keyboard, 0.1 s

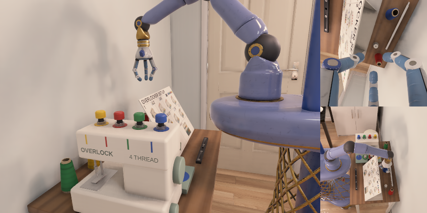R -76 80 989, 1 100 -1, -86 1 52, 42, tips 0 -29 147, 25 14 147, -25 14 146. Base. Camera 414, -1 23 97, 100 4 0

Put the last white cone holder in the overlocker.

> a2 f19 w13 e5
